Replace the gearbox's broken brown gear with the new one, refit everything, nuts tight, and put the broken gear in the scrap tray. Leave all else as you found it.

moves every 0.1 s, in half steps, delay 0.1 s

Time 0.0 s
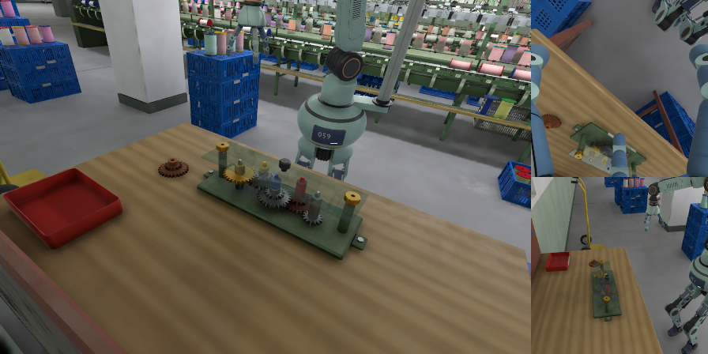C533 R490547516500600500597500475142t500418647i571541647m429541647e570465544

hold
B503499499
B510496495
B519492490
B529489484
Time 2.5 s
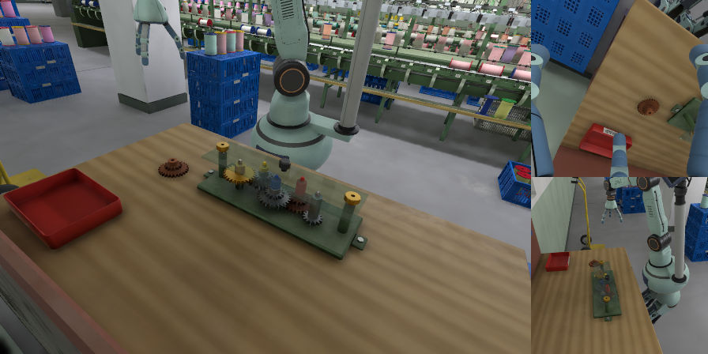C533 R418547482500600500584500446142t500418647i571541647m429541647e503465483

hold
hold
R511500488500512500500t500505500i495497500m505497500
R522500473500528500500t500512500i490494500m510494500
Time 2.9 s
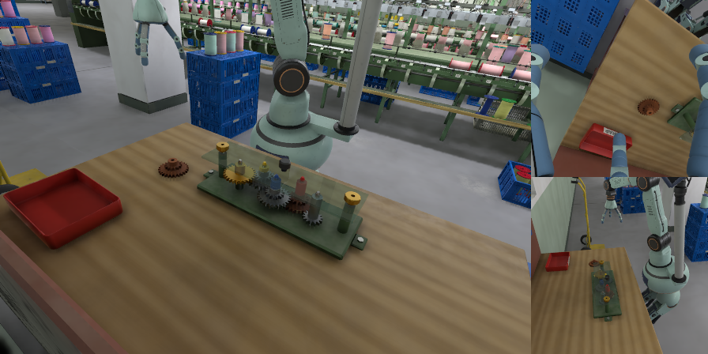C533 R419547481500600500582500443142t500419647i570540647m430540647e503465482

R535504458500548500500i490494500m510494500
R543510449500566500500t500510499i491495499m509495499
R545512448500576500500t500506500i491495500m509495500
R545514448500584500500t500505500i490495500m510495500
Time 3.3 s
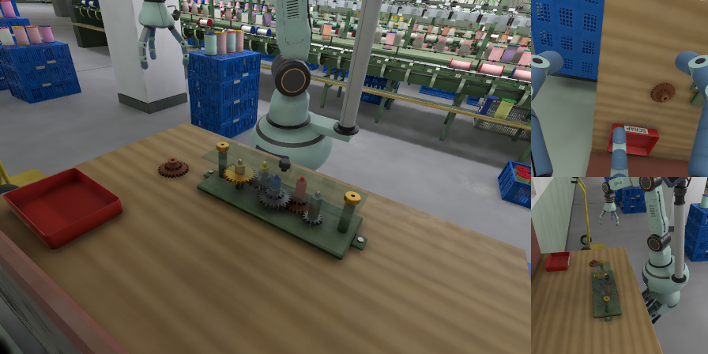C533 R427549471500600500549500413117t500433647i557533647m443533647e510464482

R543514449499586498500t500505500i490494500m510494500
R540514452499588498500t500507500i490494500m510494500
R537514454498588501500t500508500i490494500m510494500
R536514456498588501500t500508500i490494500m510494500
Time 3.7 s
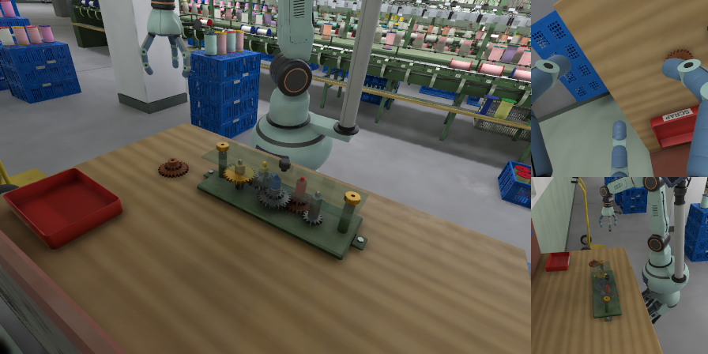C533 R436552460499600500486500401094t500440647i545526647m455526647e516463483

R535512458499588498500t500508500i490494500m510494500
R534512460499588498500t500508500i490494500m510494500
R532514461499586498500t500509500i489494500m511494500
R532512461497586500500t500511500i495497500m505497500
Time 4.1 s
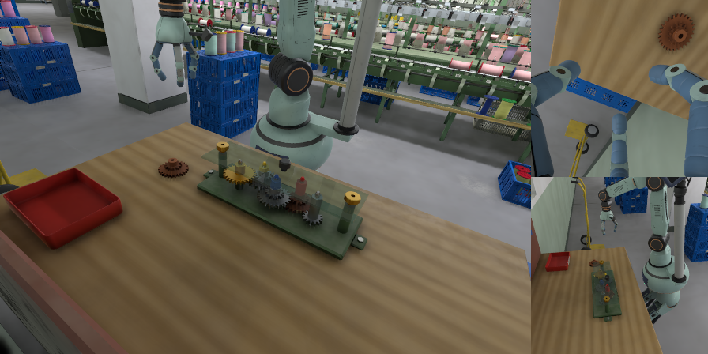C533 R444555451500600500428500430069t500450647i534519647m466519647e518463484

R534512460498588501500t500512500i495497500m505497500
R534514463500588500500t500512500
R534514463499588498500t500504499i492495498m508496498
R532514461499588498500t500516495i477487490m523487490
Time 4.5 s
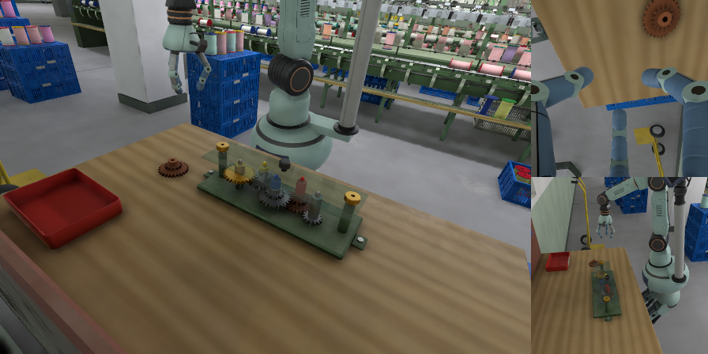C533 R451558443500600500401500489052t500464647i528516647m472516647e519463485

R534514460498588501500t500505499i494497498m506497498
R534514460498588501500t500501501i506504502m494504502
R534514460499588498500
R535516458499588498500
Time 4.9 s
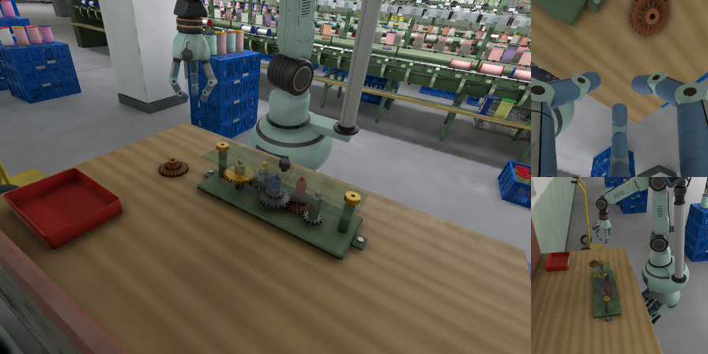C533 R458561434500600500415500552044t500468646i525515646m475515646e518463485

R536518456498588501500i504502501m496502501
R540518455498588501500
R540518455499584498500
R540520452499582498500
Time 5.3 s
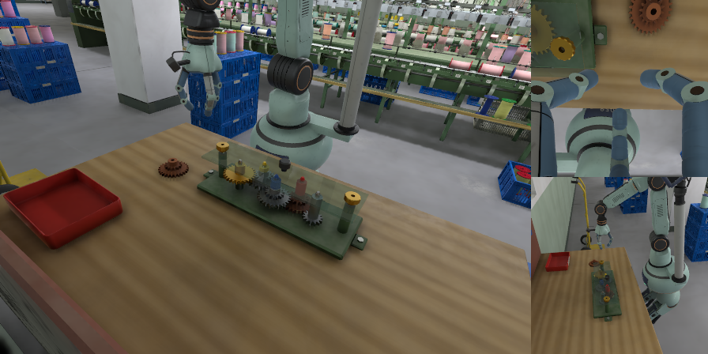C533 R467565424500600500464500593050t500467646i528517647m471517647e516463483

R540522449500578500500
R539520453498570501500
R537520460497556500500
R529516469499540498500
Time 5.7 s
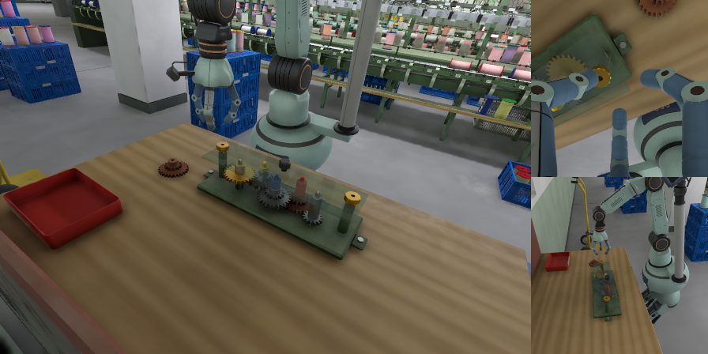C533 R475570414500600500514500599051t500467647i529517647m471517647e513464479

R520514477499524498500
R511512485500512500500
R505506493
hold
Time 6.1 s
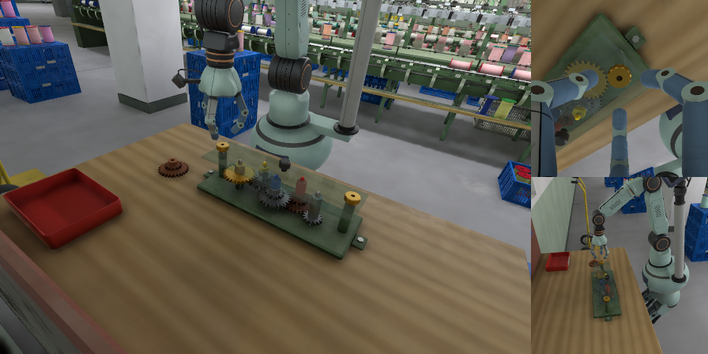C533 R478572410500600501526499596051t500467647i529517647m471517647e512465476

hold
hold
R501516502t500505500i495497500m504497500
R504532502
R504540502t500505500m505497500
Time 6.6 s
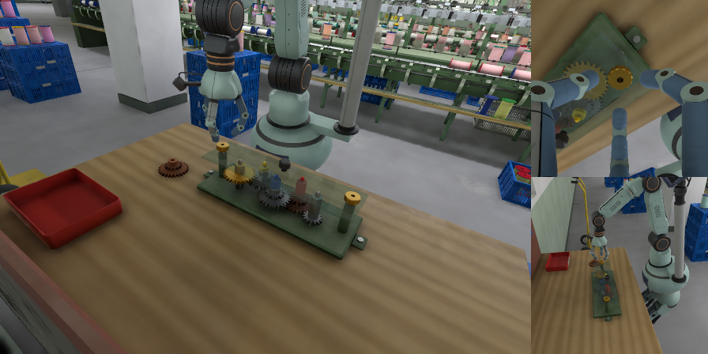C533 R479575411500600501526499597044t500470647i526515647m474515647e512465475

R503542503t500505500i495497500m505497500
R501534502t500505500i495497500m505498500
R500520500t500505500m505498500
Rt500505500i495497500m505497500
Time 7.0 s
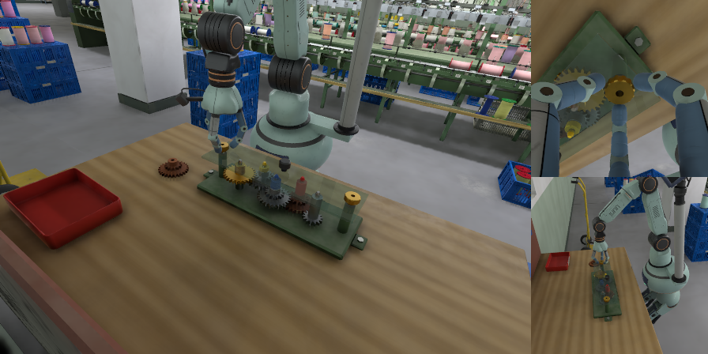C533 R479582411500600501526499597032t500476646i520512647m479512647e510466471

R500502500t500505500i495497500m505497500
Rt500505500i499500500m501499500
Rt500503498i495497497m505497497
Rt500509496i487492493m513492493
Rt500514492i480488488m520488488
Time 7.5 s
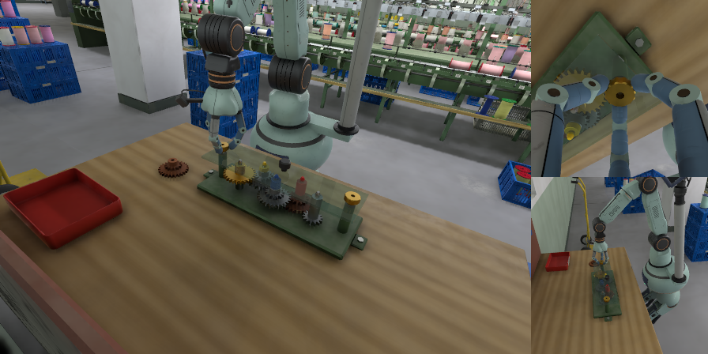C533 R479583411500600501526500597027t500479646i519511647m481511647e510466471

Rt500515493i479488488m521488488
hold
Rt500518491i476486485m524486485
R500498500500488500500t500527484i466480474m534480474
R500498500500472500500t500529483i464479472m536480472
R500498500500460500500
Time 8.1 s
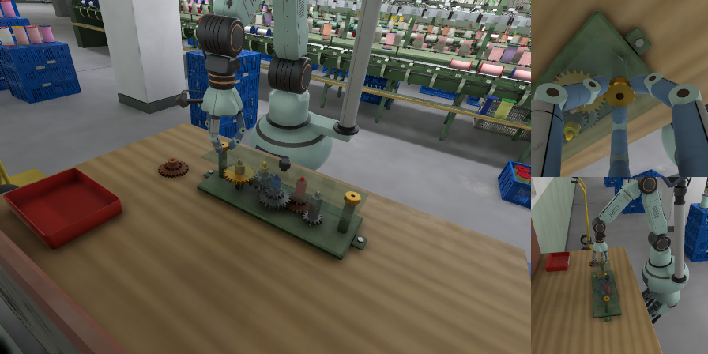C533 R479583411500600501520499598024t500480646i517510646m482510646e510466471

R500498500499452498500t500528483i465480472
R500498500499436498500i466480473
R500498500500422500500m535481473
R500498500500406500500
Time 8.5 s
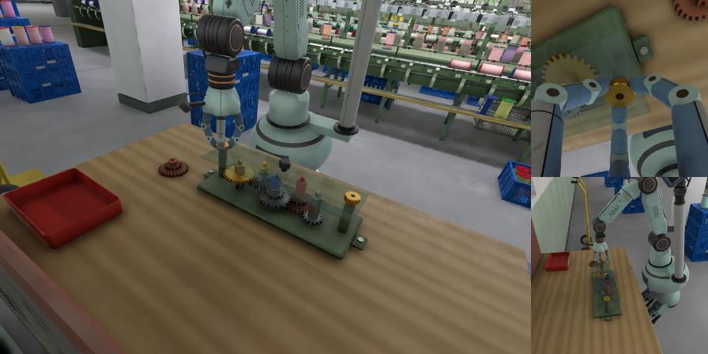C533 R479583411500600500478500598024t500481645i517510646m482510646e510466471

R500498500500394500500
R500498500500390500500
R500498500500390500500
R500498500500390500500
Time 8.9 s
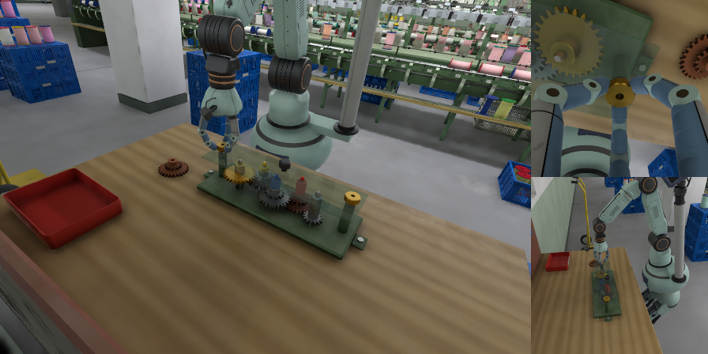C533 R479583411500600500415500553024t500481645i517510646m482510646e510466471

R498498501500390500500
R498498501500388500500
R500498500500388500500
R499498498502390499500
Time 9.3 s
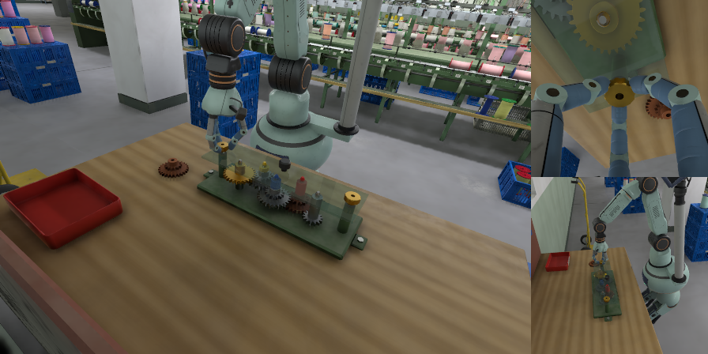C533 R479583411500600500404500473024t500481645i517510646m482510646e510466472

R497498500502388499500
R499498498500390500500
R499498498500392500500
R499498498500390500500
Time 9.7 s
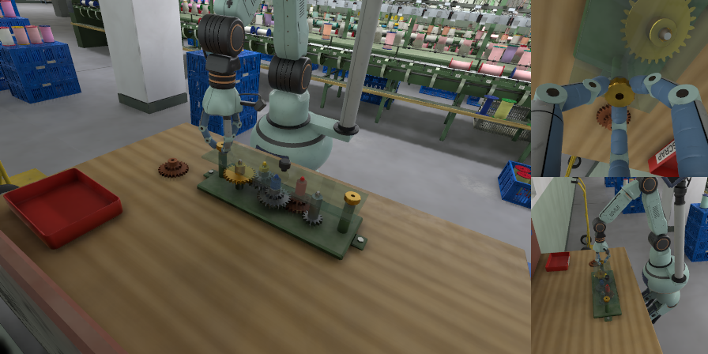C533 R479583411500600500456500410024t500480646i517510646m482510646e510466471

R499498498500390500500
R499498498500392500500
R499498498500392500500i466479473m536482473
R499498498500388500500
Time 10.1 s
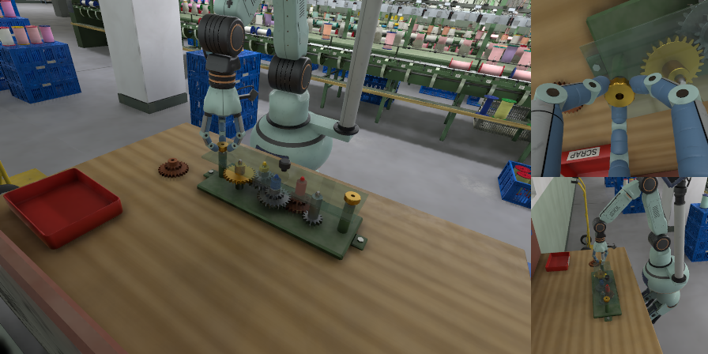C533 R479583411500600500536500407024t500480645i517510646m482510646e510466472

R499498498500388500500
R500498497500386500500
R502498499500388500500
R502498499500388500500
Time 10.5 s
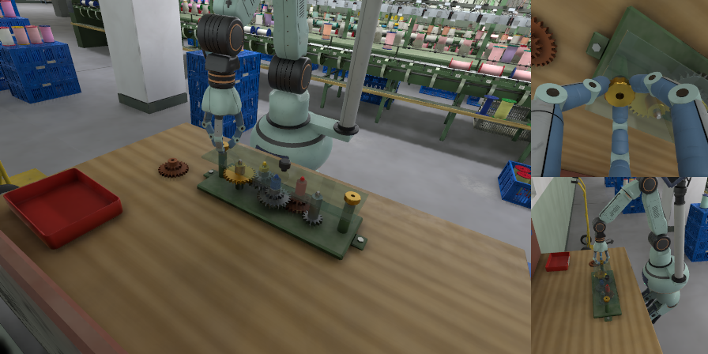C533 R479583411500600500594500465024t500480646i518509646m483511646e510466471

R500498500500396500500t500527484i465481474m534481474
R500498500500436500500
R500498500500476500500
hold
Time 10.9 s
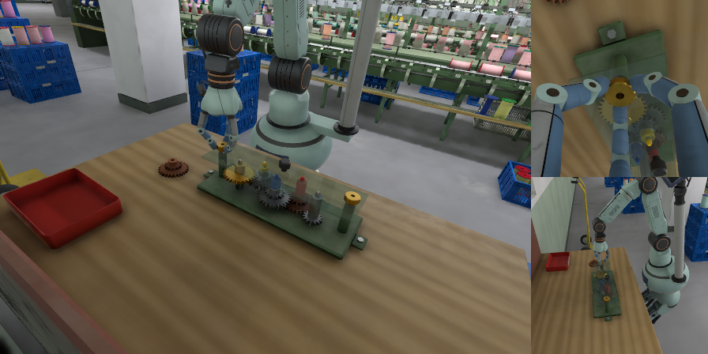C533 R479583411501600500597499523024t500481645i518510646m483511646e510466471

hold
Ri466481474m533481475
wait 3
R503496500
hold
hold
R500500500
Ri465482474
hold
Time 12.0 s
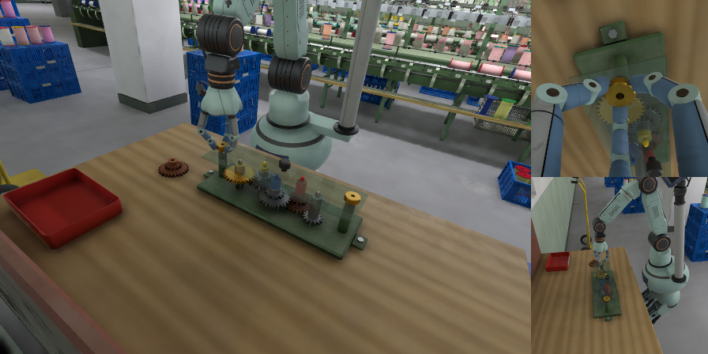C533 R479583411501600500597499524024t500481645i518510646m483511646e510466471

hold
R503498500500502500500t500517492i477488487m522487488
R503496500500504500500t500503499i496498499m504498499
R503498500500506500500t500498500i501501500m499501500
R501498502498516501500t500497500i503502500m497502500
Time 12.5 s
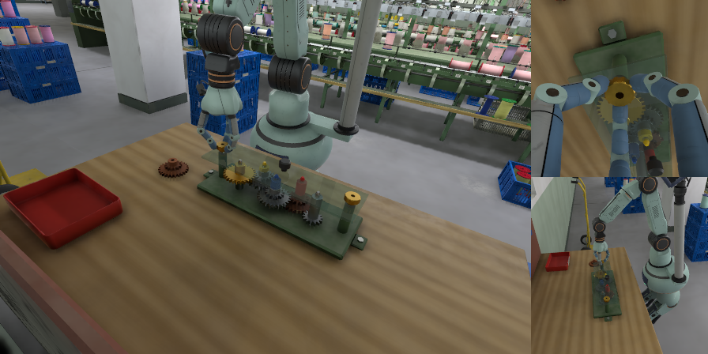C533 R479582411500600500598500521028t500478646i520510647m482511647e510466472

R501498502498552501500t500497499i503502499m497502499
R500500500500588500500
R500500500500604500500m498501500
R500500500500608500500i501501500
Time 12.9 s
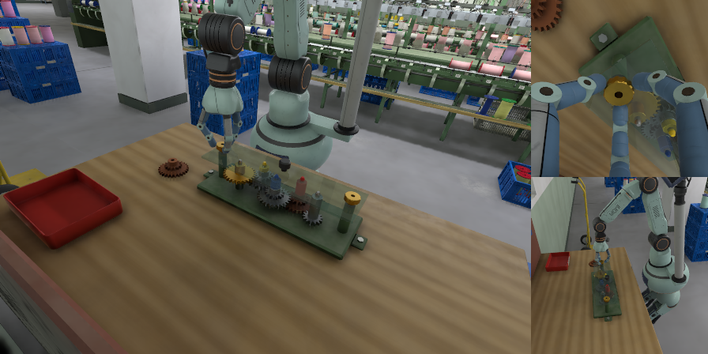C533 R479582411500600500594500466034t500475645i522512646m479513646e510466472

R500500500500608500500t500499501i501502501m498500501
R500500500500608500500t500498501
R500500500500610500500m498500500
R500500500500608500500
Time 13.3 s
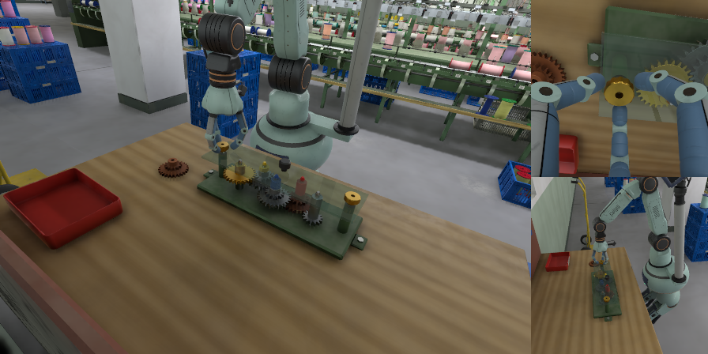C533 R479582411500600500538500408037t500474646i523513647m477513647e510466472

R500500500500608500500t500499500
R500500500500610500500
R500500500500610500500
R500500500500610500500
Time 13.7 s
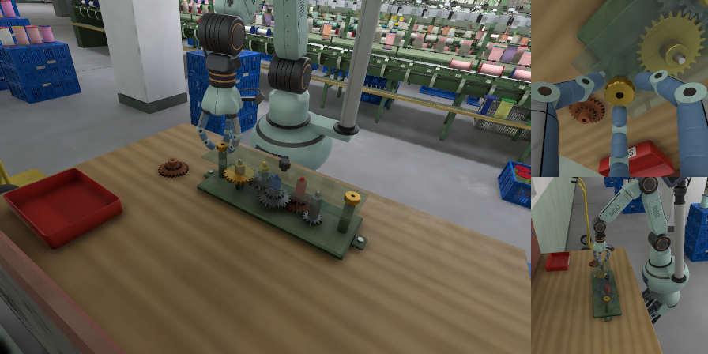C533 R479582411500600500459500409038t500473646i523513647m477513646e510466472

R500500500498610501500
R500500500498608501500
R500500500500606500500
R500500500500608500500
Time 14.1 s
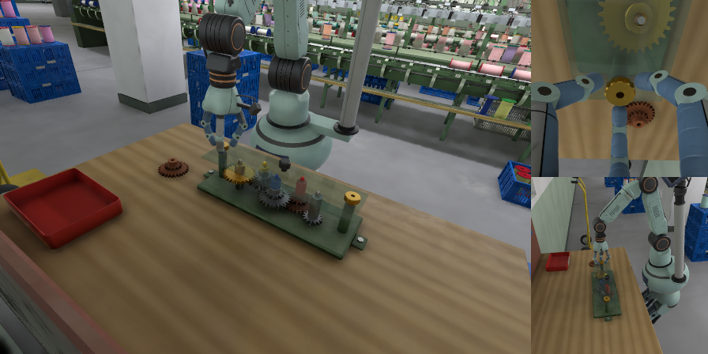C533 R479582411500600500405500468038t500473646i523513647m477513646e510466472

R500500500500610500500
R500500500498608501500
R500500500498610501500
R500500500500608500500
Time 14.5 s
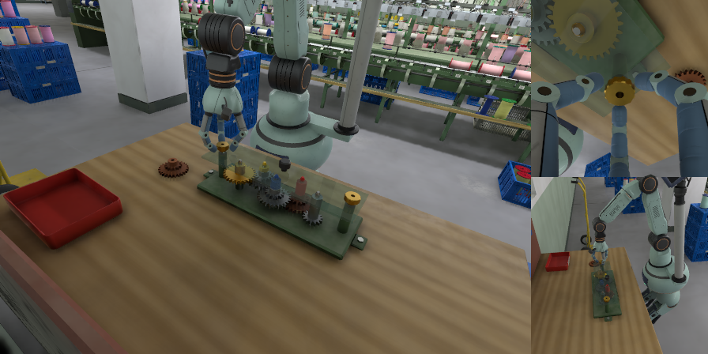C533 R479582411500600500412500548038t500473646i523514647m477513646e510466472

R500500500500610500500
R500500500498608501500
R500500500498610501500
R500500500500602500500
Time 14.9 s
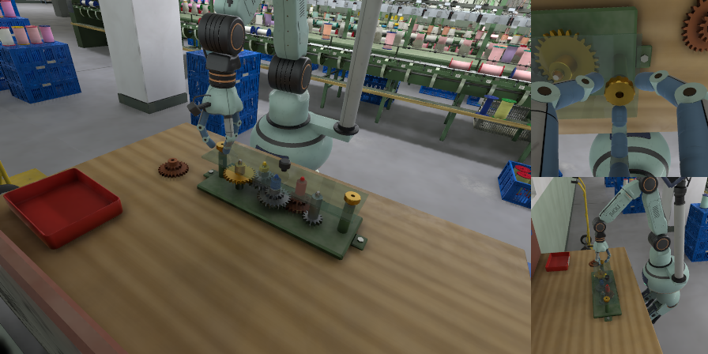C533 R479582411500600500476500597038t500473646i523514647m477513646e510466472

R500500500500562500500
R500500500500522500500
hold
hold
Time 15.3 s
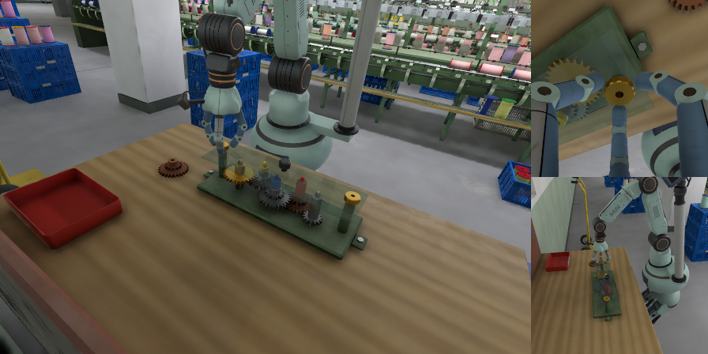C533 R479582411500600500504500600038t500473646i523514647m477513646e510466472

hold
hold
hold
R499502498
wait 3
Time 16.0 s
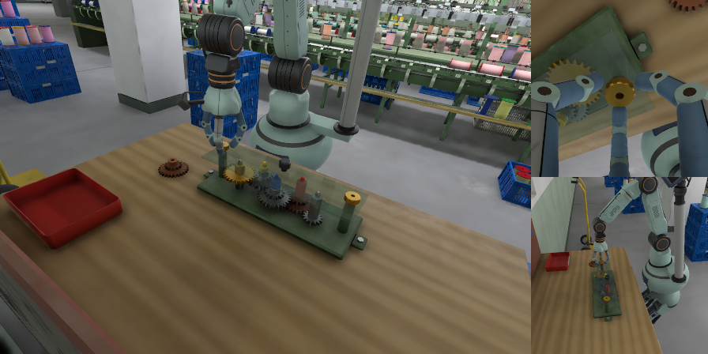C533 R479582411500600500504500600038t500473646i523514647m477513646e510466472

R501500502500498500500t500504500i495497500m504498500
hold
R500500500500496500500t500504500
R500500500500494500500t500504500m504498500
R500500500500488500500t500502500i499499499m504498500
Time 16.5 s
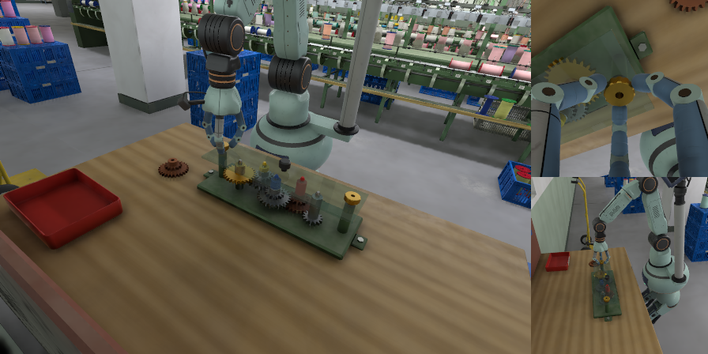C533 R479582411500600500502500600031t500477646i520512647m480512646e510466472

R500500500500476500500t500503499i494496498m504498499
R500500500500444500500t500510495i485490492m513493493
R500500500500410500500t500515493i479487488m519490489
R502500499500394500500i481488489
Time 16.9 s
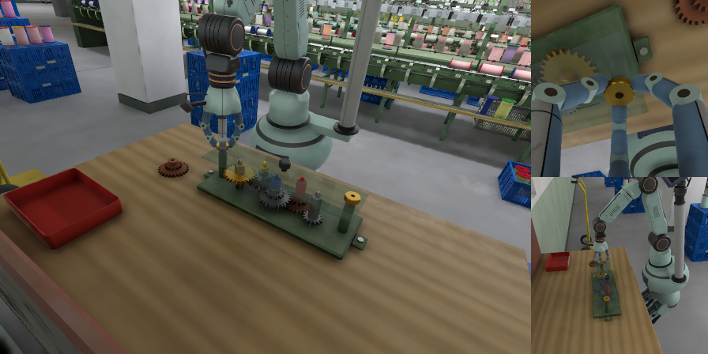C533 R479583411500600500470500595026t500478646i518511647m482510646e510466472

R502498499500390500500t500516493i479486488m520490489
R500498500500390500500t500517492i477485486m522488487
R500498500502388499500t500519490i475483483m525487484
R500498500502388499500
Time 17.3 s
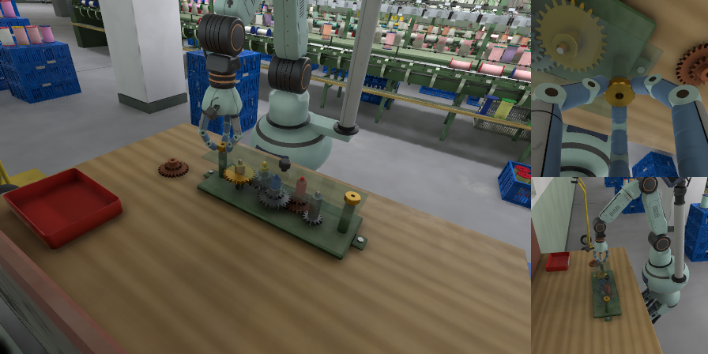C533 R479583411500600500410500543025t500479646i517511646m482510646e510466472

R500498500500388500500
R500498500500388500500i476483484
R500498500500390500500
R500498500502388499500
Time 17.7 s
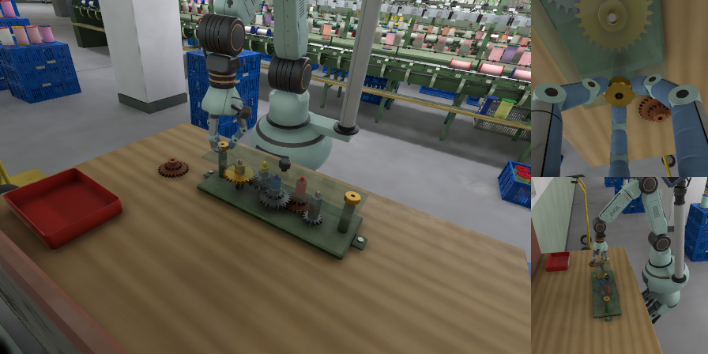C533 R479583411500600500408500460025t500479645i517511646m482510646e510466472

R500498500502390499500
R500498500500388500500
R500498500500388500500
R500498500500388500500
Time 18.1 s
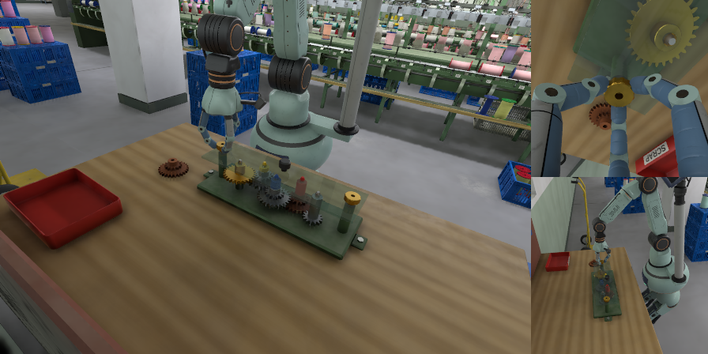C533 R479583411500600500468500405025t500479646i517511646m482510646e510466472

R500498500500390500500i476482484m525489485
R500498500500392500500
R500498500500392500500
R500498500500388500500
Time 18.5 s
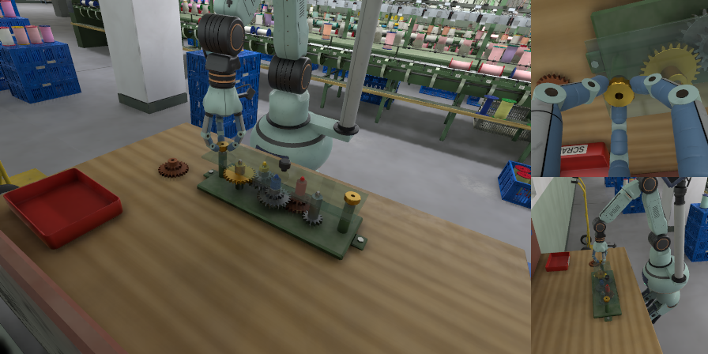C533 R479582411500600500548500412025t500479646i517511646m482510646e510466472

R500498500501388502500
R500498500501390502500
R500498500500388500500
R500498500500390500500
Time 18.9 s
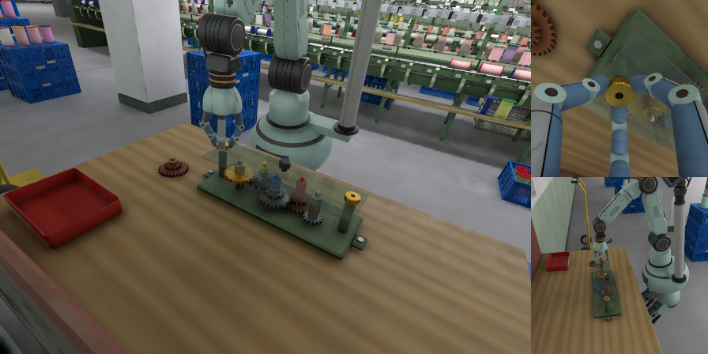C533 R479582411500600500597500477025t500479646i517510646m482510646e510466472

R500498500500396500500
R500498500500436500500
R500498500500478500500
Rt500516492i479484486m522489487
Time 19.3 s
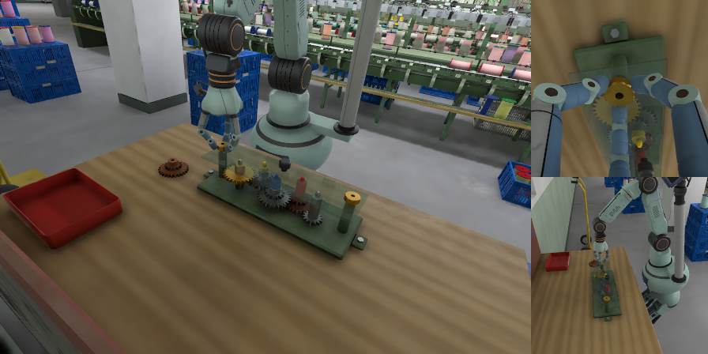C533 R479582411500600500593500536025t500479645i517510646m482510646e510466472

Rt500513494i483487490m518492491
hold
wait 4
R500496500500502500500t500507497i491493495m509496496
R500496500500504500500t500501500i499500500m501500500
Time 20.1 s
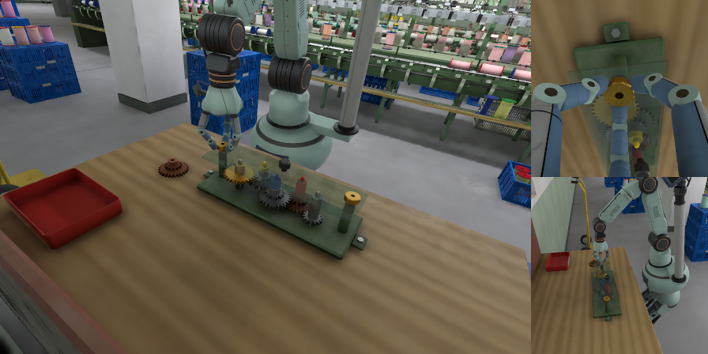C533 R479582411500600500594500535026t500479646i518510646m482510646e510466472

R500498500500506500500t500498500i502501500m498501500
R500498500500514500500t500496500i503502500m497502500
R500498500500550500500
R500500500500588500500
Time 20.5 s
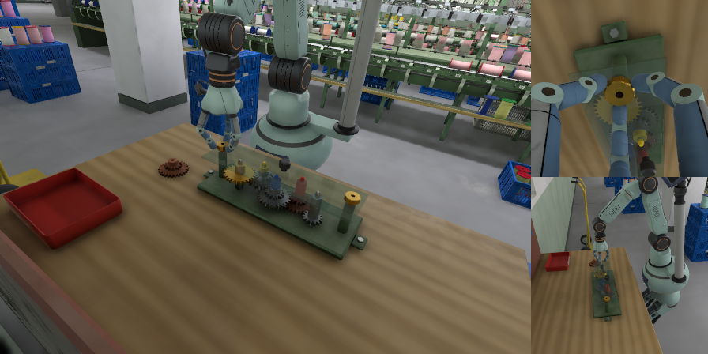C533 R479582411500600500599500517033t500475646i521512647m479512646e510466472

R500500500500606500500i503501500m498501500
R500500500500608500500t500499500
R500500500498610501500i502501500m498501500
R500500500498610501500
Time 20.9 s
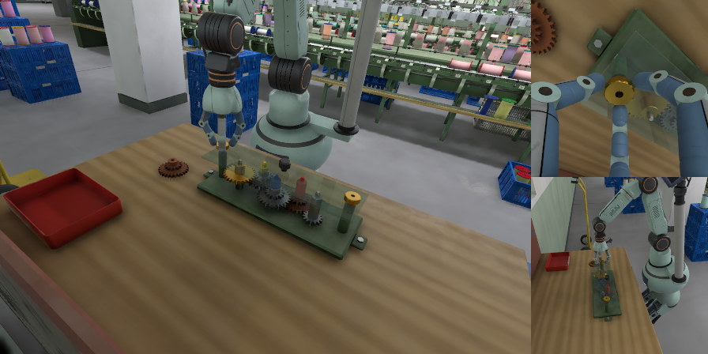C533 R479582411500600500580500441037t500474646i523513647m478513646e510466472

R500500500500610500500
R500500500500610500500t500499501
R500502500500608500500
R500500500500608500500
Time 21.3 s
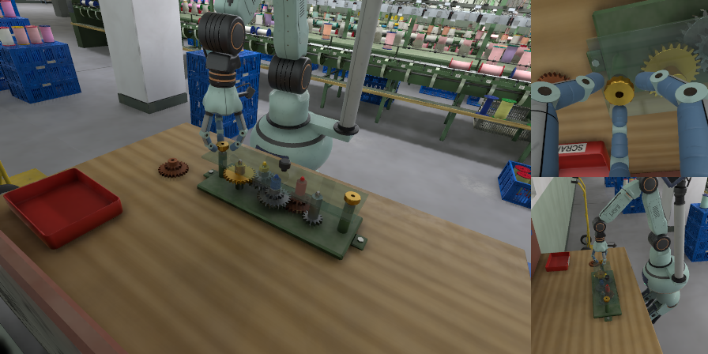C533 R479582411500600500511500401038t500473647i523514647m477514646e510466472

R500500500500608500500
R500500500500608500500
R500500500500610500500
R500500500498610501500
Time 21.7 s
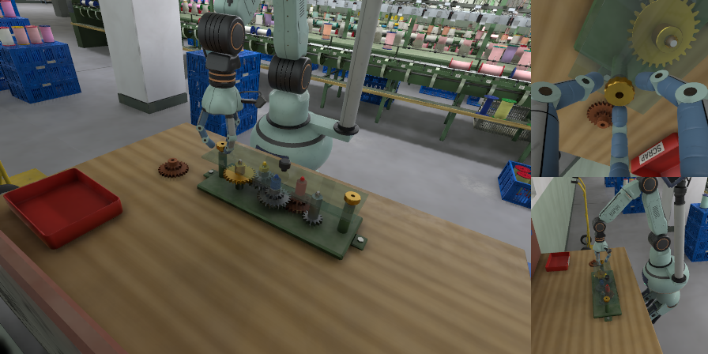C533 R479582411500600501435500424038t500473647i523514647m477514646e510466472

R500500500498610501500
R500500500499610498500
R500500500499610498500
R500500500500610500500
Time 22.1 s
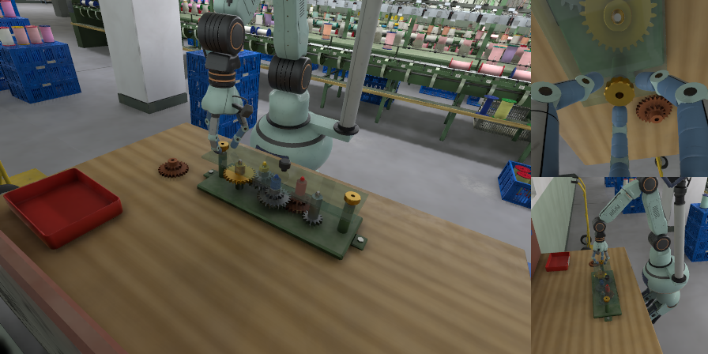C533 R479582411501600500400501497038t500473647i523514647m477514646e510466472

R500500500501608502500
R500500500500608500500
R500500500498608501500
R500500500498610501500
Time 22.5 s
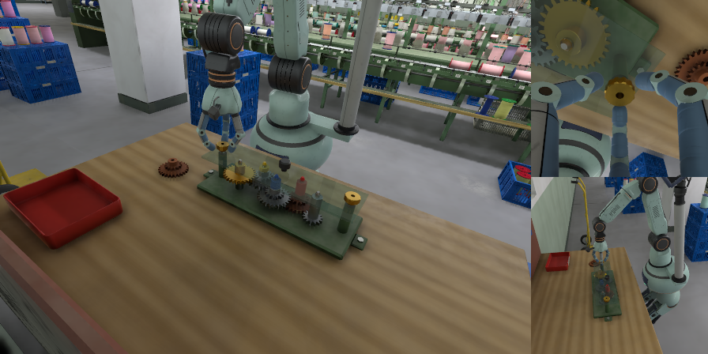C533 R479582411500600500430500571038t500473647i523514647m477514646e510466472

R500500500500608500500
R500500500500602500500
R500500500500562500500
R500500500500522500500
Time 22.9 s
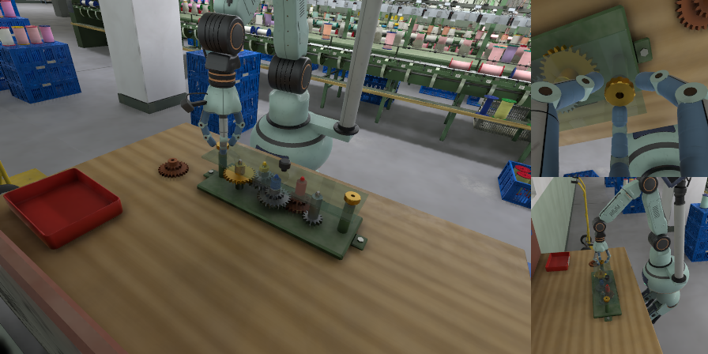C533 R479582411500600500490500599038t500473647i523514647m477514646e510466472

hold
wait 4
R500502500
hold
hold
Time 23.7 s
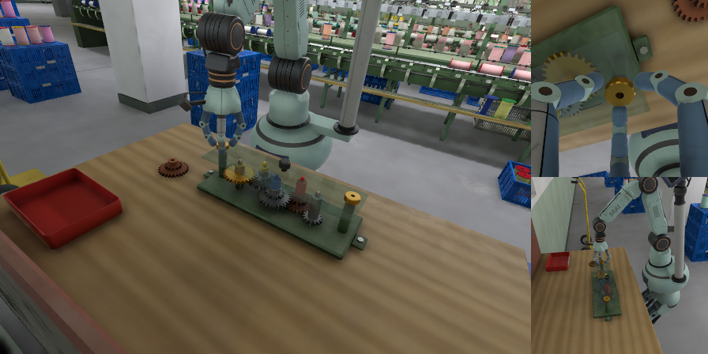C533 R479582411500600500491500600038t500473647i523514647m477514646e510466472

hold
Rt500506500i495497500m503498501
R500500500500498500500
R500500500500496500500t500506500m504498501
R500500500500494500500t500506500i495497500m505497500
